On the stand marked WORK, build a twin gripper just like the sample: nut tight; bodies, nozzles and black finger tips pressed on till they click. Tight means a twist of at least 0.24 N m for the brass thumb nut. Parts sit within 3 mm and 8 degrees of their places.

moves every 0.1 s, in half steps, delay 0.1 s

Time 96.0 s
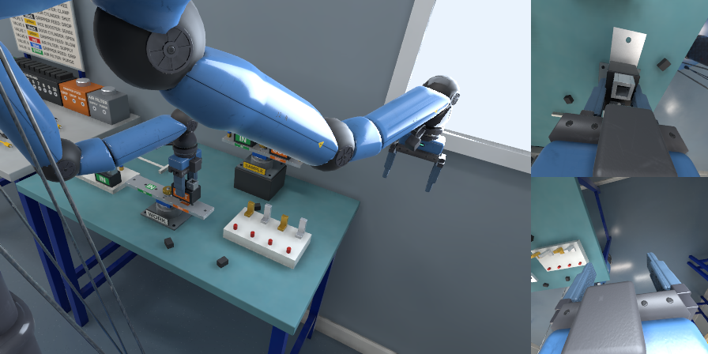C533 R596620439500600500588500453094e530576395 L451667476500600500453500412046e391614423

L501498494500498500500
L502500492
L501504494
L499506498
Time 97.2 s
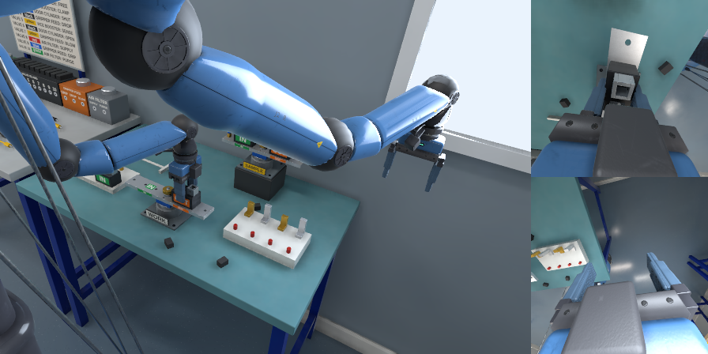C533 R595619438500600500588500453094e530576395 L451672475500600501453500411046e392613423

L501514497
L501502497
L501496497
L501492497
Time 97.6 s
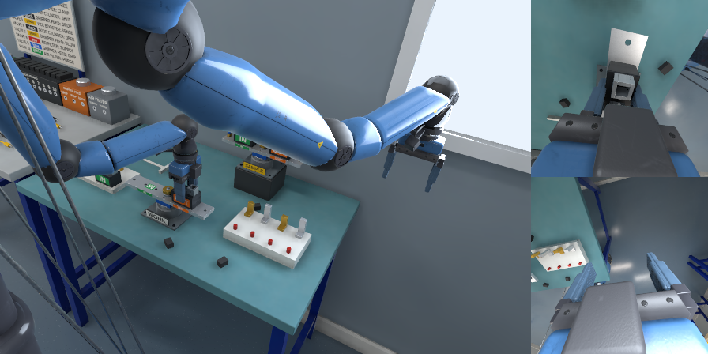C533 R596620439500600500588500453094e530576395 L451672475500600500453500411046e391614422

L501490497
hold
hold
hold
L501492497498500501511
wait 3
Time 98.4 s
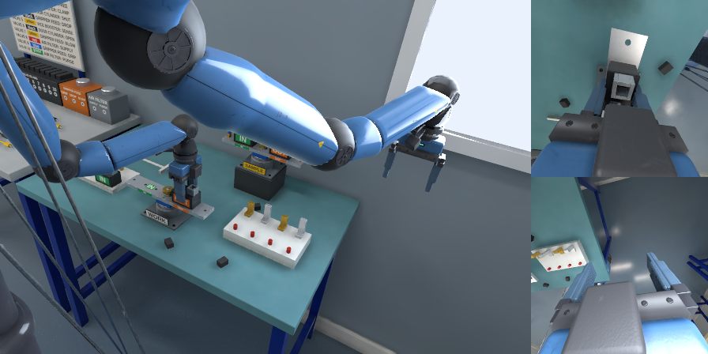C533 R596620439500600500588500453094e530576395 L451672475500600500453500411046e391614422

hold
hold
L499494498
L500480500
